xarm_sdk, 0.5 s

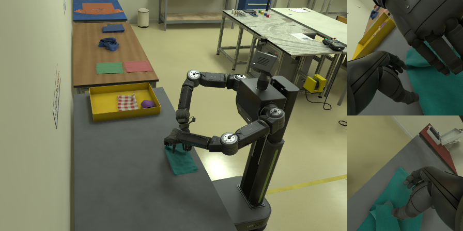R 485 0 77, 0 1 -100, -1 100 1, 56, tips 12 5 104, 17 74 105, 4 74 105, -11 74 102, -23 76 91. L 587 1 78, 0 -1 -100, 0 100 -1, 56, tips 12 -5 104, 18 -73 105, 3 -74 105, -11 -74 102, -22 -74 92. Base. Camera 1027 1279 1236, -27 -78 -56, -96 28 6
right.set_servo_cartesian([485.2, 0.0, 77.1, 179.4, 0.0, -179.5])
right.set_gripper_position(592)
right.move_thumb(12.1, 4.9, 104.2)
right.move_index(17.4, 73.5, 105.0)
right.move_middle(3.5, 73.7, 105.1)
right.move_ring(-10.9, 74.3, 102.2)
right.move_little(-23.3, 75.6, 91.4)
left.set_servo_cartesian([586.7, 0.9, 77.6, -179.3, -0.1, -179.8])
left.set_gripper_position(593)
left.move_thumb(12.2, -4.6, 104.4)
left.move_index(17.6, -73.4, 105.3)
left.move_middle(3.2, -73.6, 105.3)
left.move_ring(-10.6, -73.6, 102.3)
left.move_little(-22.3, -73.6, 91.7)
base.move(0.0, 0.0, 0.0)

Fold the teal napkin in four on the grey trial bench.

right.set_servo_cartesian([483.2, -7.8, 75.3, 178.2, 0.6, -193.3])
right.set_gripper_position(361)
right.move_thumb(13.2, 17.1, 103.7)
right.move_index(17.4, 64.5, 105.0)
right.move_middle(3.5, 68.4, 105.1)
right.move_ring(-10.9, 68.3, 102.2)
right.move_little(-23.2, 69.4, 91.5)
left.set_servo_cartesian([587.4, 1.1, 77.0, -179.4, 0.0, -179.7])
left.set_gripper_position(595)
left.move_index(17.6, -73.6, 105.3)
left.move_middle(3.2, -73.8, 105.3)
left.move_ring(-10.6, -73.8, 102.3)
left.move_little(-22.3, -73.4, 91.7)
base.move(0.0, 0.1, 0.0)
